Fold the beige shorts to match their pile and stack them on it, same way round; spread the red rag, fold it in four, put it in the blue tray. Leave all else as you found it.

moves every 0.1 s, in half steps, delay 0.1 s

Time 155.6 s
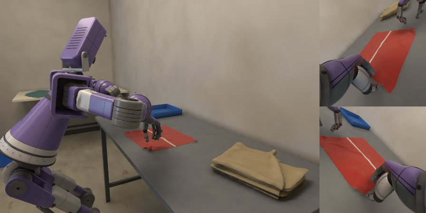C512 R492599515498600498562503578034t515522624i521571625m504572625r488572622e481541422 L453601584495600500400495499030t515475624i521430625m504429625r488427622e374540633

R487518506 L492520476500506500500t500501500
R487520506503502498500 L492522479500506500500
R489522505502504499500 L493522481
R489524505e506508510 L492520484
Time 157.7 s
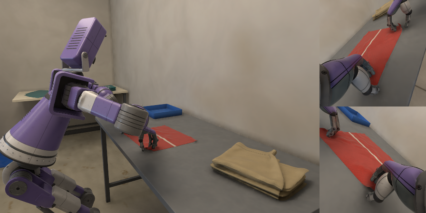C512 R487613518500600500567500575035t515522624i521571625m504572625r488572622e483548426 L450612575496600500400496503034t515478625i521428625m504429625r488427622e378547632

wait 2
Rt500500501i501501501m499501501 Li501500500m499499500
hold
Ri501502501
hold
Li500499500
hold
Rm500501501
Ri500503500 Lm501500500
Rt500506500i500495500m500495500r500495500 L500504500t500494499i500504500m501505500r500505500
hold
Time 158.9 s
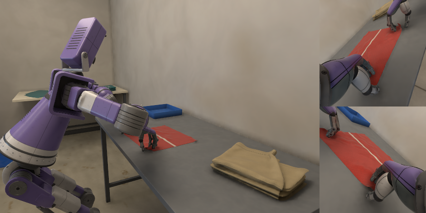C512 R487613518500600500567500575034t515522625i521571626m504572625r488572622e483548426 L449612575496600500400496503035t515478625i521428625m504428625r488427622e378547632

R498506501t500507500m500494500r500495500 L501504497t500495500r500506500
Rt500507499i500494500m500495500r500495500 L501504497t500497500i500504500m500505500r500506500
R499504503t500507499i500494500m500495500r500495500 L501504497t500498500r500506500
Rt501507499i500494500m500495500r500495500 L501504497t500496500i500503500m500504500r500506500
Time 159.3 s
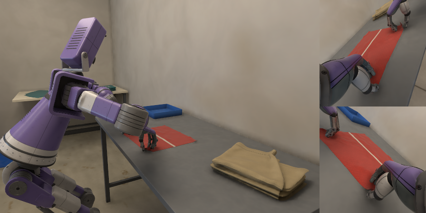C512 R487612518500600500567500575025t514526625i521566626m504566625r488566622e483548426 L450612575495600500400496503024t515472624i521433625m504433625r488434622e379548632

R498504501i500494500m500495500r500495500 L501504497i500503500m500504500r500506500
Rt500503500i500494500m500495500r500495500 L501504497t500497500m500504500r500506500
R498506501t500503500i500494500m500495500r500495500 L501504497t500496500i500503501m500504500r500506500
R498506501t500504500i500494500m500495500r500495500 L500504496t500496500m500504500r500506500
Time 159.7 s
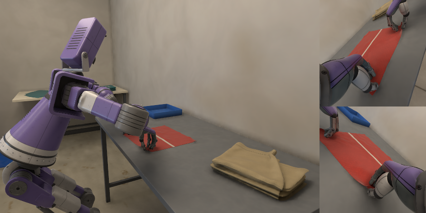C512 R487612518500600500567500575011t515533624i521558626m504560625r488560622e483548426 L450613574495600500400495503016t515469624i521437625m504439625r488441622e379548632

Rt500504500i500494500m500495500r500495500 L500504496t500496500i500503500m500504500r500506500
R497504499t500504500i500494499m500494500r500495500 L501506497t500496500i500504500m500504500r500506500
R497506499t500505500i500493498m500494500r500494500 L501506497t500496500i500504500m500504500r500506499
Rt500506500m500494500r500494500 Lt500496500m500504500
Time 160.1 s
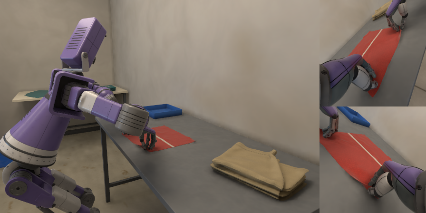C512 R487612519500600500567499575003t515535624i521553626m504555626r488554622e483548427 L450613573495600500400495503008t515465624i521441625m504443625r487448622e380548632

Rt500503499i500497499m501498499r500495500 Lt500496500i500503500m500504500
R497506499t500512496i499492497m501496498 Lt500496500i500503500m500504500r500501500
Rt501520493i498487495m501494497 Lt499495500i500503501m500504500
Rt502524491i498485494m500493497 Lt499495500i500503501m500504500
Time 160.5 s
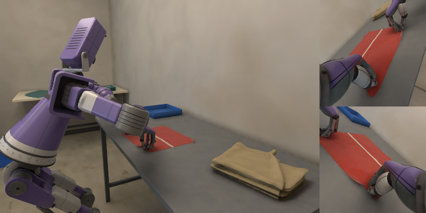C512 R486612519500600500567500575000t515536625i522552626m504550625r488548622e484549427 L450613573495600500400495503000t516460625i521446625m504448625r487453621e381548632

Ri498485494 Lt499494499i500504500m500505500
Lt500494500i500505499
Lt501491497i500505498m500502499
Lt502483493i499510496m500504497
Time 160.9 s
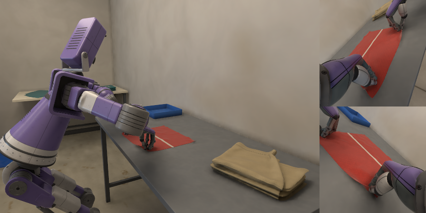C512 R486612519500600500567500575000t513540624i518550625m503549625r488547622e484549427 L450612573495600500400495503000t514459626i521449626m504452626r487453621e381548632

Lt503475490i499515494m500507497
hold
hold
L500504500i495510495
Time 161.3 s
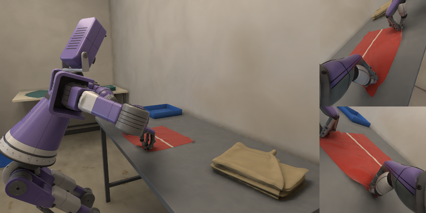C512 R486612519500600500567500575000t513540624i517550625m503549625r488547622e484549427 L450613573495600500400495503000t515453624i525453625m503454625r487453621e381548632

Li494509496
hold
Lt503483493i495511495
hold
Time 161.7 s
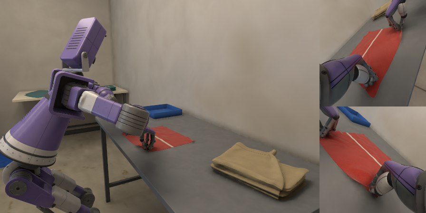C512 R486612519500600500567500575000t513540624i517550625m503549625r488547622e484549427 L450613573495600500400495503000t514449623i523452625m503455625r487453621e381548632

Li498513494m502504497
hold
hold
L501498502
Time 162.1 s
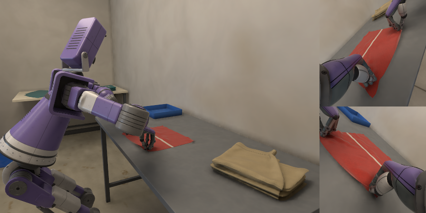C512 R486612519500600500567500575000t513540624i517550625m503549625r488547622e484549427 L450613573495600500400495503000t512448623i519450625m503453625r487453621e381548632

L502492503
L505488504
L506486506502500499500
hold
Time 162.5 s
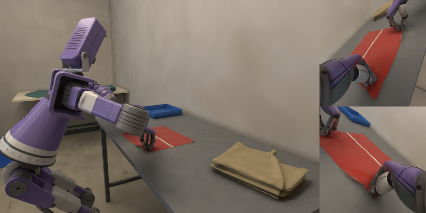C512 R486612519500600500567500575000t513540624i517550625m503549625r488547622e484549427 L451612574495600500400495503000t513448623i519450625m503453625r487453621e380547632

hold
Lt502509501i502499500m501497500r500496500
Li503499501m500497501
Lt501510501i503498501
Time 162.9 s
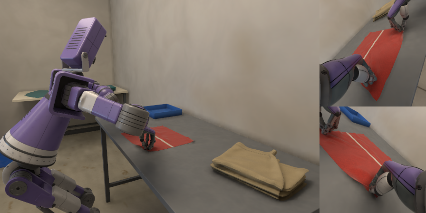C512 R486612519500600500567500575000t513540624i517550625m503549625r488547622e484549427 L451610574495600501400495503000t513448623i519450625m503453625r487453621e380547632

Lt500507500i501499500m499497501
Li501498501
L503500501499500498500t498513502i502492502m498490503r500494501
L504498502t498525502i502480504m498478504r500488501
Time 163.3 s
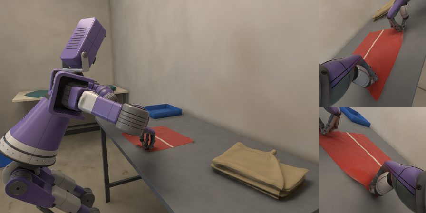C512 R486612519500600500567500575000t513540624i517550625m503549625r488547622e484549427 L451610574495600501400495503000t514450621i523452625m503453624r487449621e380547632

L503498505501500497500t498533502i503476504m498472504r500478500
L503498505501500497500t499526501i500479501m500480501r499482500
L504500502t501513500i499485499m501489498r500488499
L504500502499500498500i498492499r500494500
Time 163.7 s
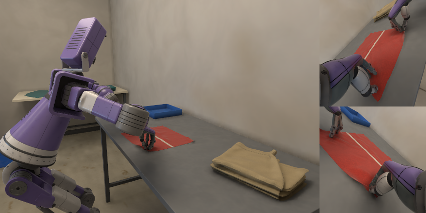C512 R486612519500600500567500575000t513540624i517550625m503549625r488547622e484549427 L452610575497600501400497503029t512475623i525431629m501430628r487433622e379547632

Lt501501501i498499498m501499499
L501500502501500497500t501500501m501500500
L501500502501500497500
L501500502i499501500
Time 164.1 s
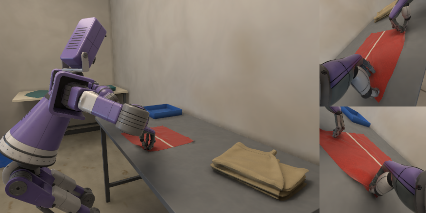C512 R486612519500600500567500575000t513540624i517550625m503549625r488547622e484549427 L452610575498600500400498503044t513483623i523424627m503424626r487424622e379547632

L501500502499500498500i499500500
L501500502498500497500t501499501i499501499m501500499
L500502500
L500506500501500497500
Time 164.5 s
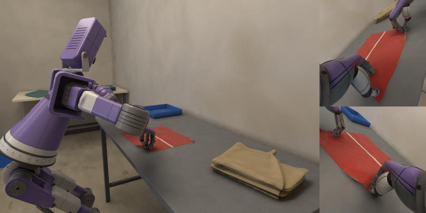C512 R486612519500600500567500575000t513540624i517550625m503549625r488547622e484549427 L453610576500600500400500503043t514483624i522424626m503424626r487424622e378547632

L502508499t501499500
L500508500
hold
L500502500499498498500
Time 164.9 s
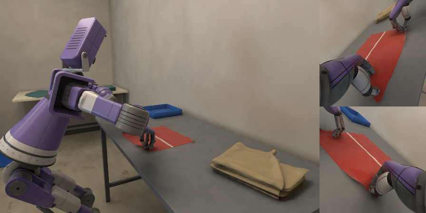C512 R486612519500600500567500575000t513540624i517550625m503549625r488547622e484549427 L453611576501600500400501503042t515482624i521425625m504424625r487424622e378548632

hold
L500500500500500500500
hold
hold
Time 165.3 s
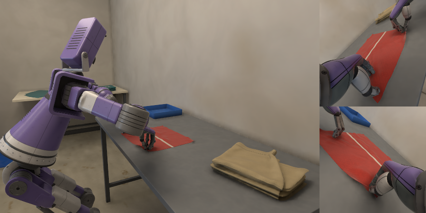C512 R486612519500600500567500575000t513540624i517550625m503549625r488547622e484549427 L453611575502600500400502503042t515481624i521425625m504424625r487424622e377548632

hold
L500504500
L500506500
L502508499
L502506499
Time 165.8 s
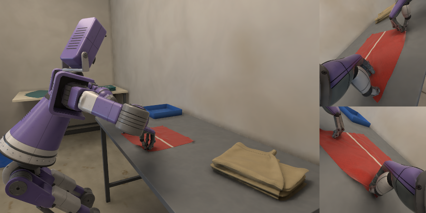C512 R486612519500600500567500575000t513540624i517550625m503549625r488547622e484549427 L452612576502600500400502503042t515481624i521425625m504424625r487424622e377549632

L500506500
L500508500
hold
hold
hold
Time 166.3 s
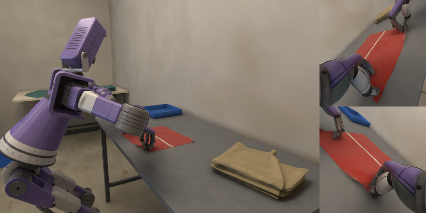C512 R486612519500600500567500575000t513540624i517550625m503549625r488547622e484549427 L453613575502600500400502503042t514482624i521425625m504424625r487424622e378549632

L501506502
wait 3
Lt500496500i500505500m500504500r500506500
L500506500
L502506499i500505500m500504500r500506500
Lt500496500i500505500m500504500r500506500
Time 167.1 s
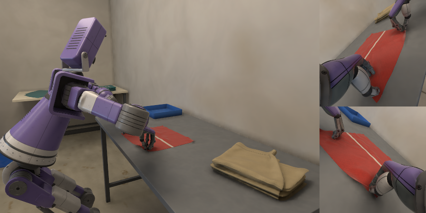C512 R486612519500600500567500575000t513540624i517550625m503549625r488547622e484549427 L453613575502600500400502503040t515481624i521427625m504426625r487427622e378549632

L503506498t501496500i500505500m500504500r500506500
Lt501496500i500505500m500504500r500506500
L502506496t501495500i500505500m500504500r500506500
Li500505500m500504500r500506500
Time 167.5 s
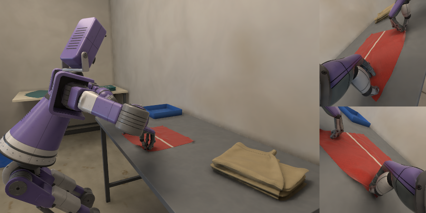C512 R486612519500600500567500575000t513540624i517550625m503549625r488547622e484549427 L453613575501600500400501503031t514479624i521434625m504432625r487435622e378549632

L502506496t501495500i500505500m500504500r500506500
Lt501495500i500505500m500504500r500506499
L502506496t501495500i500505500m500504500r500506499
Lt501495500i500506500m500504500r500506500
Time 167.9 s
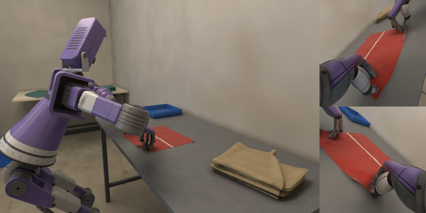C512 R486612519500600500567500575000t513540624i517550625m503549625r488547622e484549427 L453612574502600500400502503022t514475624i521440626m504436625r487442622e379549631

L502506496t501495500i500506500m500504500r500505500
Lt501494500i500506499m500504500r500505500
Lt501494500i500506499m500504500r501505500
L502506499t501494500i500506499m500504500
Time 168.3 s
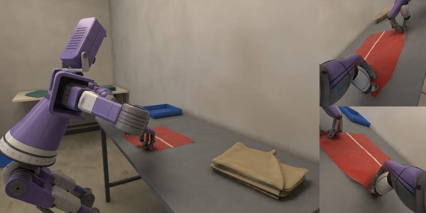C512 R486612519500600500567500575000t513540624i517550625m503549625r488547622e484549427 L454612574502600500400502503012t514471624i521447626m504441625r487449622e380550631

Lt501494500m500504500
Lt501494500i499503499m500505500r500501500
Lt501495500m500505500
Lt501494500m500505500
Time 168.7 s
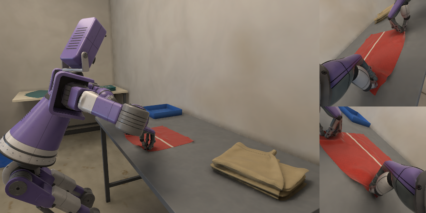C512 R486612519500600500567500575000t513540624i517550625m503549625r488547622e484549427 L454612573502600500400502503000t514464624i521452625m504446625r488453622e380550631

Lt501494500m500505500
Lt501494500m500504500
Lt501493500
Lt501492499
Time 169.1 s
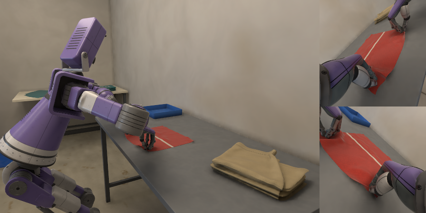C512 R486612519500600500567500575000t513540624i517550625m503549625r488547622e484549427 L454612573502600500400502503000t514461625i521451625m504451625r488453622e380550631

Lt501492497m500502499
Lt502482493i499509497m500506497
Lt504472489i498516494m501508496
Lt504471488i498518492m501508496
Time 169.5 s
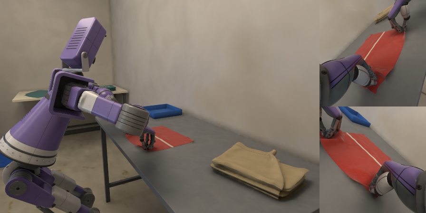C512 R486612519500600500567500575000t513540624i517550625m503549625r488547622e484549427 L454613573502600500400502503000t514458625i521449626m504453625r488453622e380550631

hold
Li495516493
hold
hold
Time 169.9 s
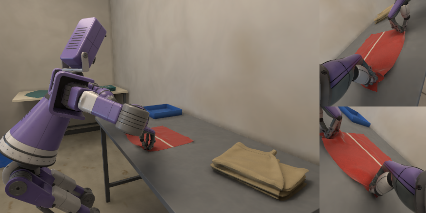C512 R486612519500600500567500575000t513540624i517550625m503549625r488547622e484549427 L454613573502600500400502503000t514452624i522450626m504455625r488453622e380550631

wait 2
Li499518492
hold
L501500502501498502500
L502496503501496502500
L505492504499496503500
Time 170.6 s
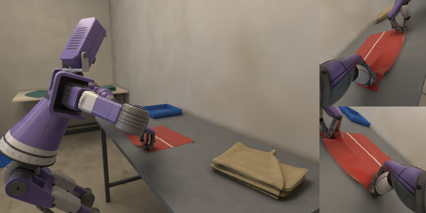C512 R486612519500600500567500575000t513540624i517550625m503549625r488547622e484549427 L454613574502600500400502503000t513452624i521449626m504455625r488453622e380550631

L505488504499496503500
L505486504501496502500
L504488502500496500500
L504494502500496500500t502504501i500501500m500495501r500496500
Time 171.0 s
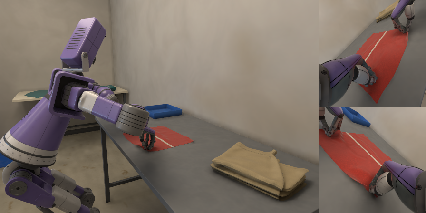C512 R486612519500600500567500575000t513540624i517550625m503549625r488547622e484549427 L454610574500600500400500500000t513452624i521449626m504455625r488453622e381549631

L501498502
hold
hold
Lt500503500
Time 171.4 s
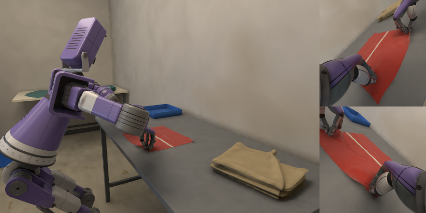C512 R486612519500600500567500575000t513540624i517550625m503549625r488547622e484549427 L455609575500600500400500498000t514454624i522446627m504453624r488449622e381549631

Lt500504500i500503499m499496501
L503500501t500508501i500498500m499492502r499496500
L504500502500498500500t500519502i501486502m498483503r499488500
L504500502500496500500t501527501i501480501m499475502r500477501
L504500502t501523499i500480500m500478500r501482500
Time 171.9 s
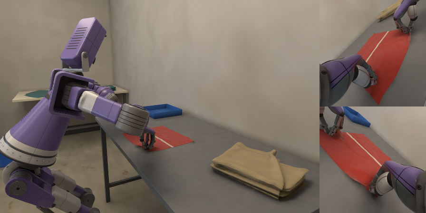C512 R486612519500600500567500575000t513540624i517550625m503549625r488547622e484549427 L455609575500600500400500497001t514461625i522444627m503445626r487445622e382549631

L504498502500498500500i499485499
L505498504500496500500i499494498r500494499
Lt500502500m501498499
L504500502500496500500t500500501i499501499m501500499
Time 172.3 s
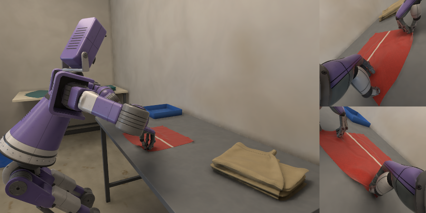C512 R486612519500600500567500575000t513540624i517550625m503549625r488547622e484549427 L456609576500600500400500495045t515483624i522423627m503424626r488426622e382549631

hold
L503500501498498501500
L501502502499496503500
hold
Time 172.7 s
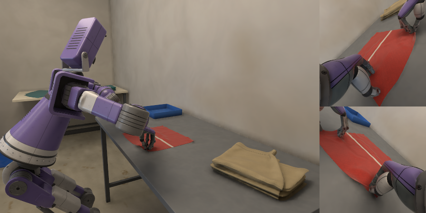C512 R486612519500600500567500575000t513540624i517550625m503549625r488547622e484549427 L456609576500600500400500493044t515483625i521424626m504424625r487424622e383549631

L500502500500498500500
L500504500500498500500
L500508500
L502510499500498500500
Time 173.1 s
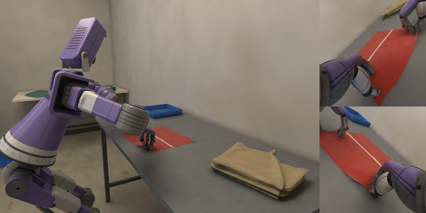C512 R486612519500600500567500575000t513540624i517550625m503549625r488547622e484549427 L456610576499600500400499491044t515483625i521424626m504424625r487424622e383549631

hold
hold
L500502500
hold
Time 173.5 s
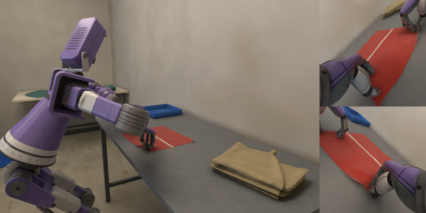C512 R486612519500600500567500575000t513540624i517550625m503549625r488547622e484549427 L456611576499600500401499490044t515483625i521424626m504424625r487424622e384550631

hold
L500502500
L500506500
L500508500
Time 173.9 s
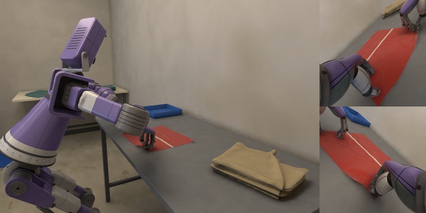C512 R486612519500600500567500575000t513540624i517550625m503549625r488547622e484549427 L456611576500600500401499490044t515483625i521424626m504424625r487424622e383550631

L500508500
L500508500
L500510500
L500510500
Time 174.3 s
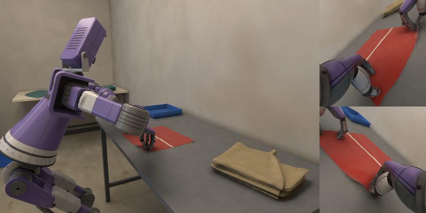C512 R486612519500600500567500575000t513540624i517550625m503549625r488547622e484549427 L456613576500600500401500490044t515483625i521424626m504424625r487424622e383551631

hold
Lt500499500i501500500
hold
R502504499 L500508500i501499500
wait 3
Lt501498500m501499501
hold
Li500499500
hold
Lt500497500i500501500m500501501r500502500
Lt500492500i500507500m500507500r500507500
L500506500t500488500i500512500m500512500r500512500
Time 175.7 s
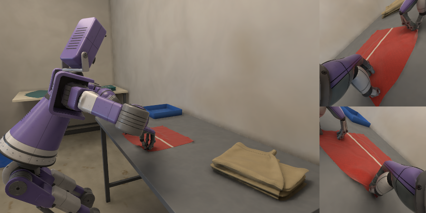C512 R486612519500600500567500575000t513540624i517550625m503549625r488547622e484549427 L457613576500600500401500490043t515483625i521424625m504425625r487424622e384551631

Lt500488500i500511500
L500508500t501495499i500502500m500501500r500505500
Lt501490498i500504499m500502499r500505500
Lt502489497i499505498m500503499r500505500
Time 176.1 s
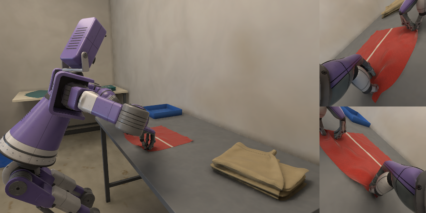C512 R486612519500600500567500575000t513540624i517550625m503549625r488547622e484549427 L456613576500600500401500490024t514473624i521434625m505434625r487435622e384551631

Lt501490498
L500506500
L500506500i500502500
L500508500r500501500
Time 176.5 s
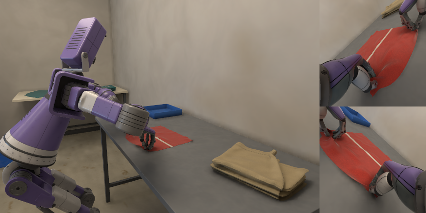C512 R486612519500600500567500575000t513540624i517550625m503549625r488547622e484549427 L457613576500600500401500490009t516463622i520439624m505438624r487440622e384552631

L499508498t500498500i500502500m500501500
L499508498r500501500
L499508498i500502500r500501500
L499508498r500501500
Lt500502501i500500501m500500501r500501500
L499510498t500503501i500498501r500501500
Lt500504501r500501500
L499508498r500502500
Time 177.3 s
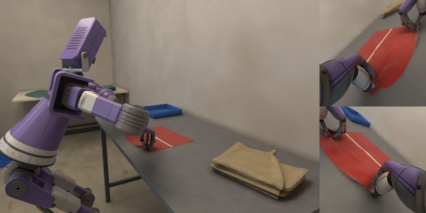C512 R486612519500600500567500575000t513540624i517550625m503549625r488547622e484549427 L457613575500600500401500490006t515462622i520442624m504440624r487442622e384552630

Lt500504501i501497501r500501500
Lt500504501
hold
Lt500504501
Li500497501
hold
Lt500503501
Lt501495499i500502500m500501500
L499508498t502486496i500507498m500504499
Lt503477491i499512496m500506498
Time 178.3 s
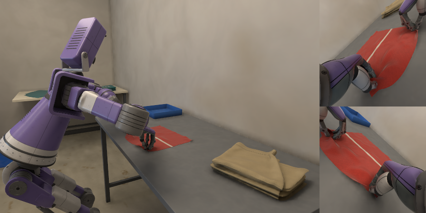C512 R486612519500600500567500575000t513540624i517550625m503549625r488547622e484549427 L457613575500600500401500490008t515464623i521442624m504440624r487443622e385552630

Lm500506498r500501500
Lt502483492i499511496
L500508500t502483492m500504499r500502500
L500508500t502482492i500512496
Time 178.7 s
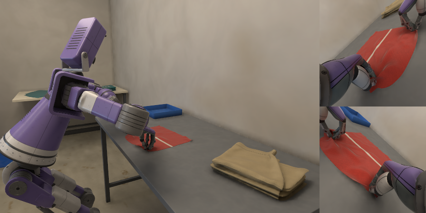C512 R486612519500600500567500575000t513540624i517550625m503549625r488547622e484549427 L457613575500600500401500490000t516457621i520444624m504445623r487444622e385552630

L499508498m500504499r500502500
Li500513496m500504499
L501508497t503481491r500502500
Li499513495m500505498
Lt503480491i499513495
Lr500501500
hold
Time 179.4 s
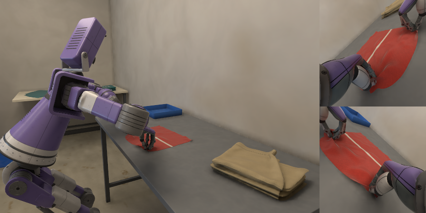C512 R486612519500600500567500575000t513540624i517550625m503549625r488547622e484549427 L458613574500600500401500490000t515457621i521445624m504446623r487447622e385552630

L499508498m501505498r500501500
Li499514494
hold
Lt503479491
hold
R507496503500502500500 L501502502501498502500
R514488508 L506496506501496502500r500501500
R520480513498502501500 L512488509499494503500i498515494m500506497
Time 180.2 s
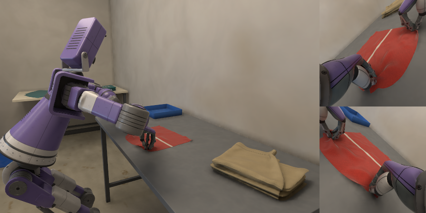C512 R487612519500600500567500574000t513540624i517549625m503549625r488547622e484548427 L458613574500600500401500489000t516456622i522444625m504446624r487448622e386552630

R519474516498502501500 L514482510499492503500
R519470516498504501500 L515478509499492503500
R522468517498504501500 L516478511501492502500t503479490
R525470517498504501500 L517478513501492502500m500506498
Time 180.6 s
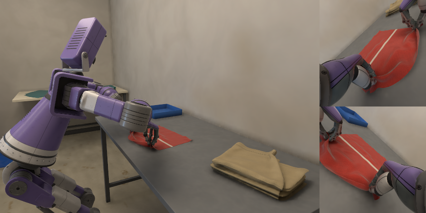C512 R490607522499600499568501573000t513540624i517549625m503549625r488547622e486546430 L460610576498600499401498484000t515456622i521444625m504446624r487449622e388551630

R526470519498504501500 L517478513499492503500
R525470517497504502500 L516478511499492503500r500501500
R526468519 L517478513499492503500i499516493m501507497
R526470519498502504500 L517478513500492504500
